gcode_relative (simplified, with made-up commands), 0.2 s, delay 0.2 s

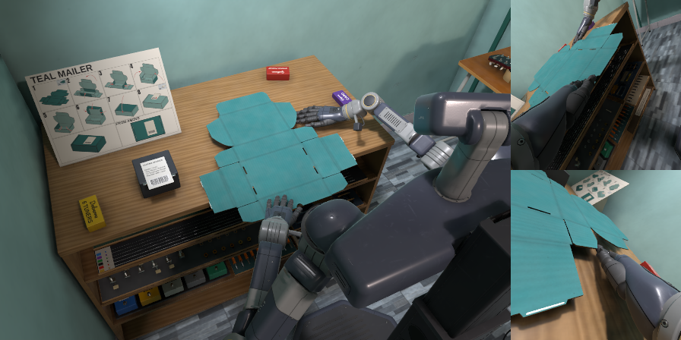R 676 -149 791, 19 24 -95, 59 75 30, 27, tips 56 104 74, 26 140 101, 5 151 105, -17 145 97, -40 122 85. L 335 167 793, 12 -8 -99, -81 56 -14, 29, tips 55 -104 74, 27 -141 100, 4 -154 101, -18 -145 97, -40 -123 85. Base. Camera -250 533 1839, 60 -28 -75, -41 -91 1

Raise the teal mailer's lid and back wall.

T1 G91 G1 X6.7 Y10.1 Z-0.4 A0.0 B0.0 C0.0 S27.9
T1 M100 (index) 0.5 1.3 -2.3
T1 M100 (middle) 0.2 0.7 -1.3
T2 G91 G1 X6.5 Y0.4 Z13.4 A0.0 B0.0 C0.0 S27.6
T2 M100 (middle) 1.0 0.2 0.6
